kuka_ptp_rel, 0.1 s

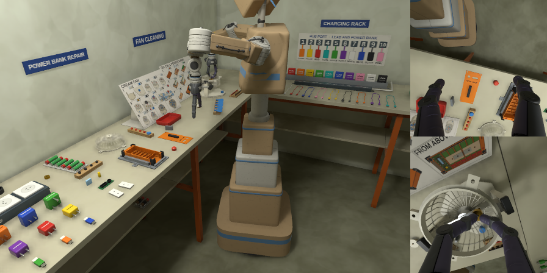R joints 97 55 -127 48 -67 24 -141, 388 -604 980, 0 0 -100, -68 -73 0, 3, tips 0 -10 146, 0 9 146. L joints 113 43 -116 127 -71 6 82, 314 277 1049, 1 0 -100, 0 100 0, 126, tips 0 75 146, 0 -74 147. Torso joints 622. Base. Camera -4 1596 1587, 19 -87 -46, -98 -19 -4

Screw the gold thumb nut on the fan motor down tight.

R: PTP_REL {A1 -1.31, A2 0.09, A3 3.30, A4 -1.14, A5 -1.64, A6 -1.76, A7 10.61}
R: GRIP(4.0)
R: SET_index({index_x 0.0, index_y 0.2, index_z -1.0})
L: PTP_REL {A1 -0.01, A2 -0.02, A3 -0.01, A4 -0.09, A5 0.00, A6 0.03, A7 -0.07}
